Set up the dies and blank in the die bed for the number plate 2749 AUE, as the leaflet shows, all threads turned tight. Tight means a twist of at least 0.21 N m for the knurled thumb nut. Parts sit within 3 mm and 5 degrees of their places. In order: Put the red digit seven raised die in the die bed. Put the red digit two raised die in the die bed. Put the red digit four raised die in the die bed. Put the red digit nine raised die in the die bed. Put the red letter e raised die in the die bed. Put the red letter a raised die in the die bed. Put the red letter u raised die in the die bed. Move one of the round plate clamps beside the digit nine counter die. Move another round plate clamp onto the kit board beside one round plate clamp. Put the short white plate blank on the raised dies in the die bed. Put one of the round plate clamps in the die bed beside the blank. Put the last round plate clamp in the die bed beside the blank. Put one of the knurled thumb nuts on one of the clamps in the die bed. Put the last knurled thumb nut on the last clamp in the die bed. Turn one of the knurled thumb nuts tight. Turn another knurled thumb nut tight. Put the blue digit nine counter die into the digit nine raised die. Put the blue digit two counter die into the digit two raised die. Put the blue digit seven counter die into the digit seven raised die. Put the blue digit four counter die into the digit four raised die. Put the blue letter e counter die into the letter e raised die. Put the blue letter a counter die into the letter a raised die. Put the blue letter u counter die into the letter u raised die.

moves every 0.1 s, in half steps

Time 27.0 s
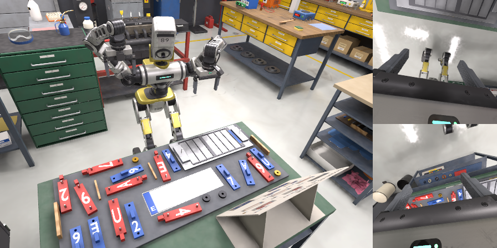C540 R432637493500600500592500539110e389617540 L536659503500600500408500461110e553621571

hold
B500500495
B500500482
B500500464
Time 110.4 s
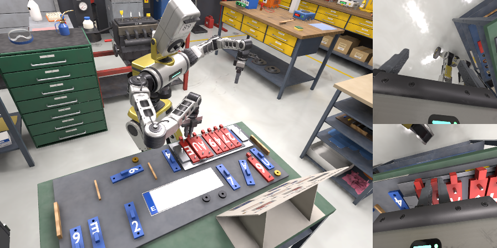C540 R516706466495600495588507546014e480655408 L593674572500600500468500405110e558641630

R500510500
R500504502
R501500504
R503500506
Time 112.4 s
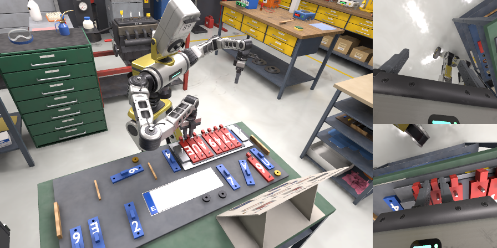C540 R516708466500600499589500546022e476656407 L593674572500600500468500405110e558641630

R504444484
R511430459
R516436427500500500526
R521462400
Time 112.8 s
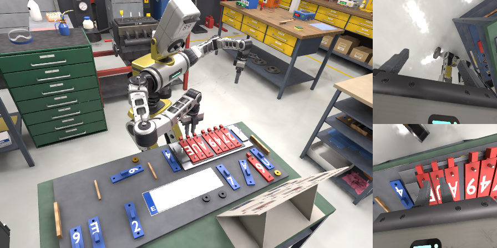C540 R518695458500600499589500546033e470649405 L593674572500600500468500405110e558641630

R525484384
R526496378
R526500376
R526500376
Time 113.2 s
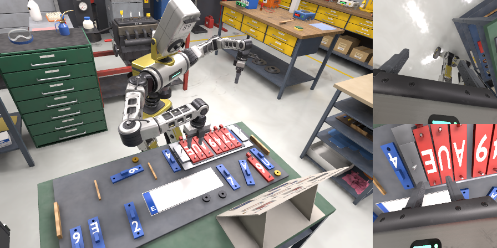C540 R524693432500600500589500546048e459648403 L593674572500600500468500405110e558641630

R528500377
R528502377500500500500
R528504377
R528508377
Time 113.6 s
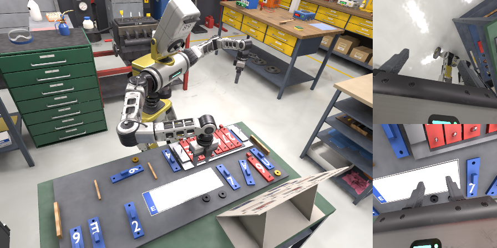C540 R530693405500600501589500546048e458648403 L593674572500600500468500405110e558641630

R527514385
R524530396
R519540418
R513542445
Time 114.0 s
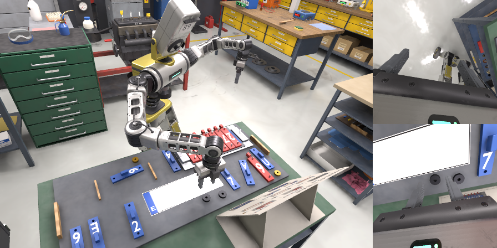C540 R534698383500600501589500546048e466649404 L593674572500600500468500405110e558641630

R508532471
R506518489
hold
hold
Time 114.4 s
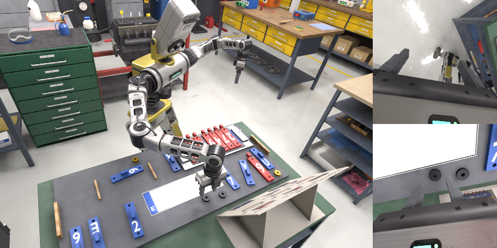C540 R535702379500600500589500546048e468650404 L593674572500600500468500405110e558641630

R500514500
R500526500
R500536500
R502540500
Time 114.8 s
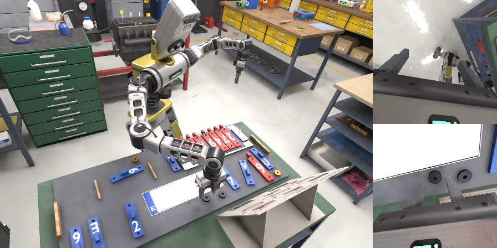C540 R535707379500600500589500546048e468652405 L593674572500600500468500405110e558641630

R502538500
R500532500
R500516500
R500506500
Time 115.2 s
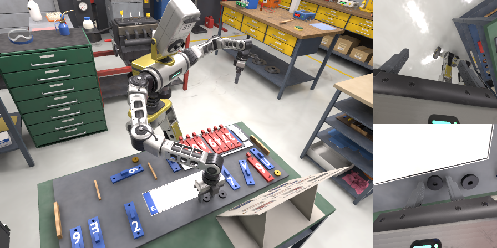C540 R535714379500600500589500546048e468655405 L593674572500600500468500405110e558641630

hold
R500500500498500502460
R500500500498500502460
R500500500500500500467
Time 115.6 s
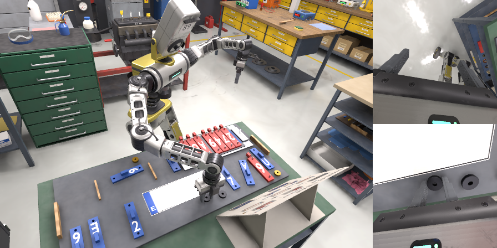C540 R536714379499600499589501546033e469655405 L593674572500600500468500405110e558641630

hold
hold
hold
hold
R498476502
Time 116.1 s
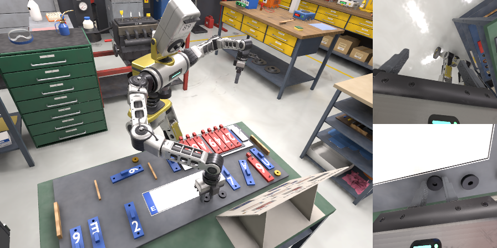C540 R535714379499600500589501546033e469655405 L593674572500600500468500405110e558641630

R494450503e489474494
R477430507
R454426514
R424444522
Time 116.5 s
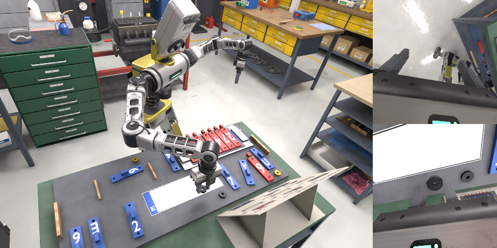C540 R528699381500600499589500546033e462649403 L593674572500600500468500405110e558641630

R399468529
R387486534
R384496535
R386500536
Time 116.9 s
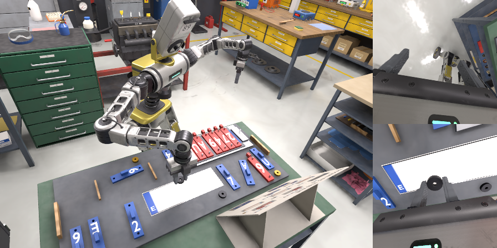C540 R504696388500600499589501546033e437647404 L593674572500600500468500405110e558641630

R387502534
R385504533
R387510534500500502500
R403520530
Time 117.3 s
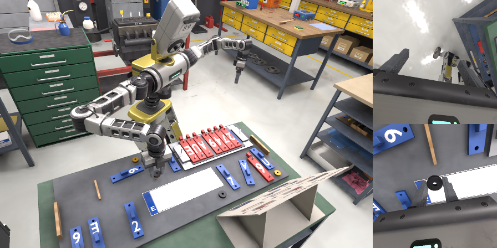C540 R480698395500600498589501546033e413643414 L593674572500600500468500405110e558641630

R420528524
R443530517e455492536
R466528510
R485518504
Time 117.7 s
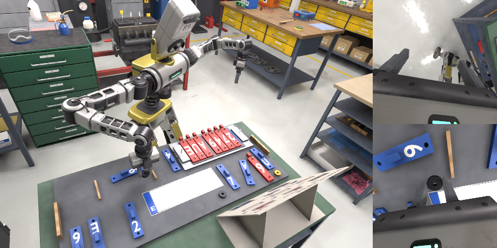C540 R470704398499600499589501546033e403641422 L593674572500600500468500405110e558641630

hold
hold
hold
R500510500
R500522500
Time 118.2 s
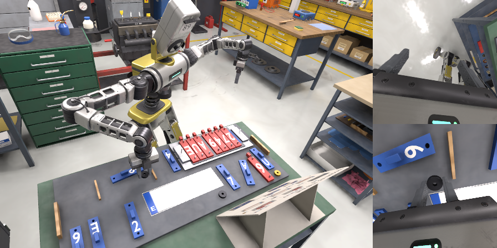C540 R469705398499600499589501546033e402641423 L593674572500600500468500405110e558641630

R500530500
R500532500498500498500
R500530500
R500524500
